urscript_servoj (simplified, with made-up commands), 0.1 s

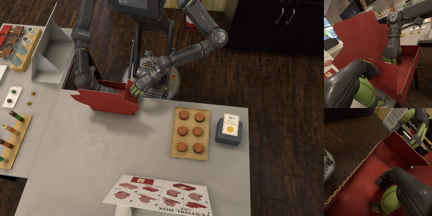R joints 45 10 -41 58 70 -79 -74, 508 -35 798, 0 1 -100, -14 99 1, 43, tips 14 18 125, 21 77 126, 4 75 125, -12 76 122, -27 78 109. L joints 41 55 -63 113 54 -35 29, 456 119 892, 4 -35 -94, -84 50 -22, 57, tips 15 -10 125, 21 -82 126, 4 -83 125, -13 -83 122, -27 -86 109. Torso joints 458. Base. Camera 1043 466 2011, -41 -15 -90, -27 96 -4
right: servoj([0.7831, 0.1825, -0.7197, 1.0181, 1.2216, -1.3810, -1.2994])
right: rq_move(141)
right: set_thumb([0.014, 0.018, 0.125])
right: set_index([0.021, 0.077, 0.126])
right: set_middle([0.004, 0.075, 0.125])
right: set_ring([-0.012, 0.076, 0.122])
right: set_little([-0.027, 0.078, 0.109])
left: servoj([0.7237, 0.9558, -1.0964, 1.9682, 0.9352, -0.6165, 0.5006])
left: rq_move(104)
left: set_thumb([0.015, -0.010, 0.125])
left: set_index([0.021, -0.082, 0.126])
left: set_middle([0.004, -0.083, 0.125])
left: set_ring([-0.013, -0.083, 0.122])
left: set_little([-0.027, -0.086, 0.109])
set_torso([0.458])
set_base([0.000, 0.000, 0.0000])

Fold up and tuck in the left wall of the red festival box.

right: servoj([0.7721, 0.1814, -0.7201, 0.9793, 1.2207, -1.3664, -1.3376])
right: rq_move(133)
right: set_thumb([0.013, 0.012, 0.124])
right: set_index([0.021, 0.071, 0.125])
right: set_middle([0.004, 0.076, 0.126])
right: set_ring([-0.012, 0.076, 0.121])
left: servoj([0.8505, 0.9373, -1.2129, 1.8632, 1.2556, -0.5655, 0.0693])
left: rq_move(101)
left: set_index([0.023, -0.084, 0.126])
left: set_ring([-0.013, -0.084, 0.122])
set_base([0.000, 0.000, -0.0003])
